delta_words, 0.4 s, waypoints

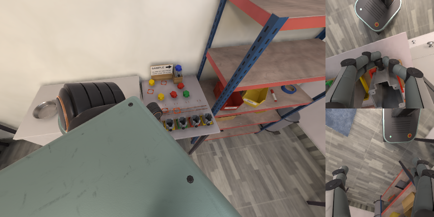R 262 696 -187, 1 100 0, -63 0 78, 126, tips 0 -75 146, 12 74 147, -12 74 147. L -38 755 284, 3 99 -16, -98 6 21, 7, tips 0 13 144, 12 -5 143, -12 -16 146. Base. Head 51 57. Camera 795, 0 84 54, 100 0 0

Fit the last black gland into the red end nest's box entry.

R right 0 L left 3 away 11 tipaway 1 cw 1 close 7t500492497i500501500m500513495 E500500
